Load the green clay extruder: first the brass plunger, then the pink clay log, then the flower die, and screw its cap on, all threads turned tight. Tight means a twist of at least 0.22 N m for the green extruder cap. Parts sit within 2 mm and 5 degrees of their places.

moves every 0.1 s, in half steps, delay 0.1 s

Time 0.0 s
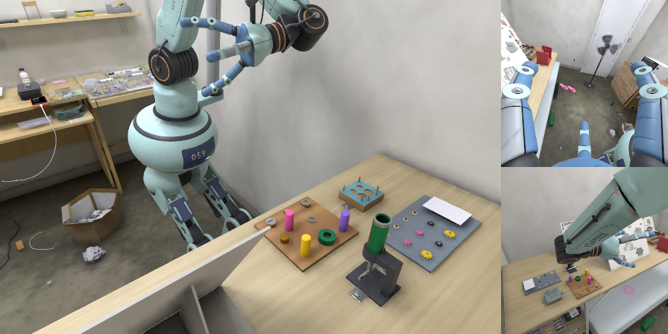C532 R475531405410513459462520590142t500418647i571541647m429541647e473471468

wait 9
R500500500501500499500t500501500i499500500m501500500
R501498496504502487500t500512500i490494500m510494500
R501496493510506473500
R503494491517508455500t500510499i491495499m509495499
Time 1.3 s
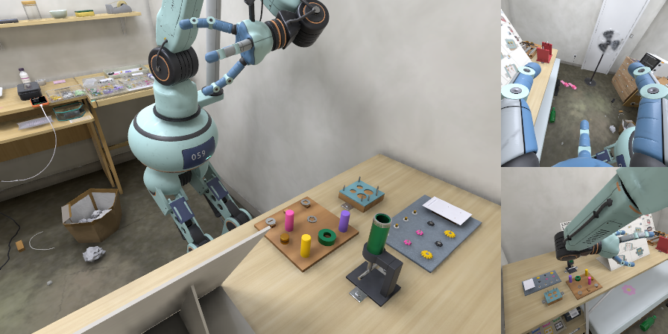C532 R475531404411523461466520592128t500428647i562536647m438536647e471470469

R501494490521508442500t500507499i491495499m509495499
R498494487521506436500t500506500i490495500m510495500
R500494486519502432500t500505500i490494500m510494500
R500494489516500429500t500506500i489494500m511494500
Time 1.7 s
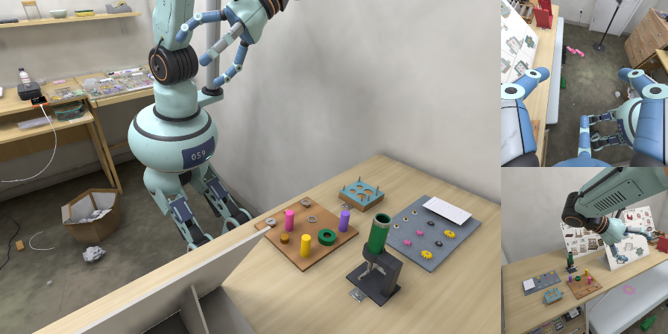C532 R476532401430566472479519596106t500436647i552530647m448530647e459464475

R498494490512498428500t500507500i490494500m510494500
R497494489506498428500t500508500i490494500m510494500
R497496492501498428500t500508500i490494496m510494496
R497496494492500428500t500509500i490494492m510494492
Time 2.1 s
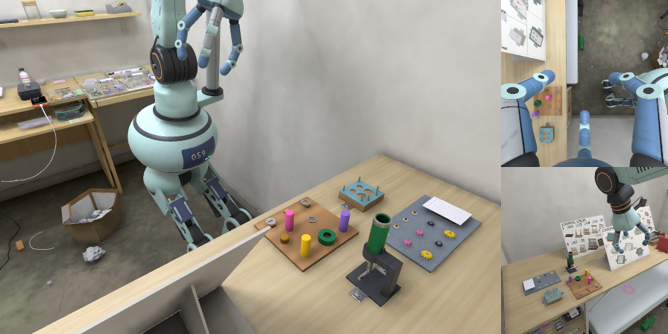C532 R477532400469592476488522597085t500444647i541524646m459524646e449461484

R494498497485504432500t500509500i488493487m512493487
R494498500482506446500t500510498i490494490m510494490
R496500501483506463500t500512493i490494494m510494494
R499502499488502480500t500512489i491495498m509495498
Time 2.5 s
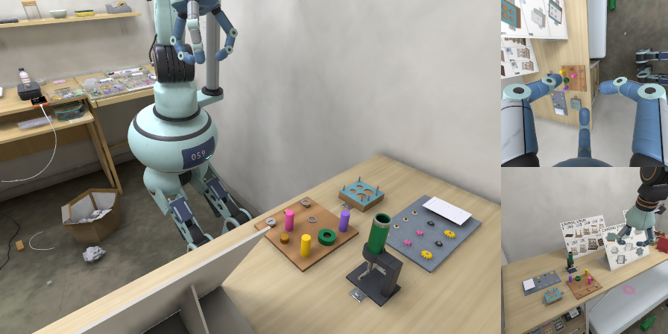C532 R477531399513592464505536593051t500458644i526515633m474515633e443460503

Rt500512488i495497499m505497499
R500500500t500510493i496498500m504498500
Rt500508497
Rt500506499i498499500m502499500
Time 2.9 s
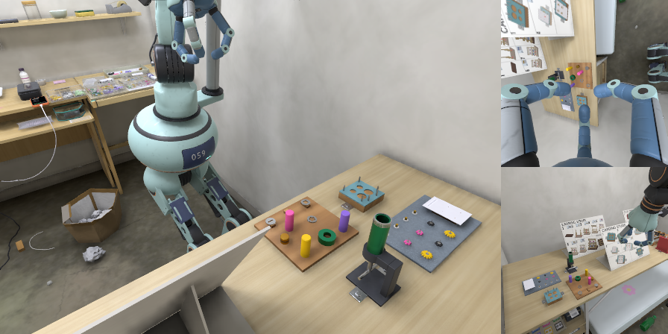C532 R477531398516591462506537593033t500472633i520511633m480511633e443460504

Rt500505500
R501502501t500504500
R501504501t500504499i498499498m502499498
Rt500505498i495497497m505497497
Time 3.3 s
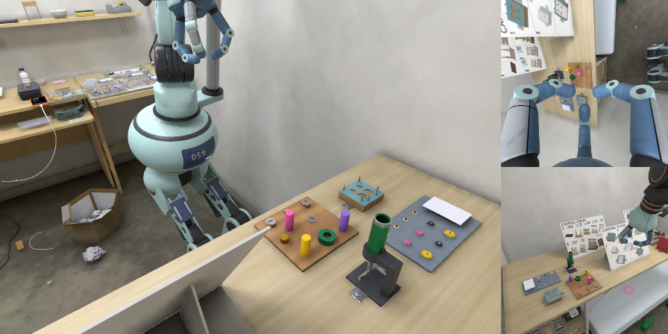C532 R477531399515591462506537593028t500477633i519511633m481511633e443460504

Rt500501500i501500500m500500501
Ri502501501m498501501
hold
B504499502
